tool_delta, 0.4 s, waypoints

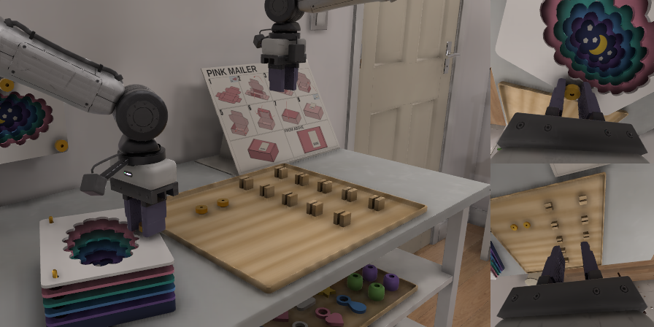R 87 155 1112, -1 100 0, 74 1 68, 30. L -152 307 685, 0 100 0, -78 0 63, 24. Base. Camera 400, 0 29 96, 100 0 0

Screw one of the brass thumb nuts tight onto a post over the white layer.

R500500500 L498501500500500500511 B500500500
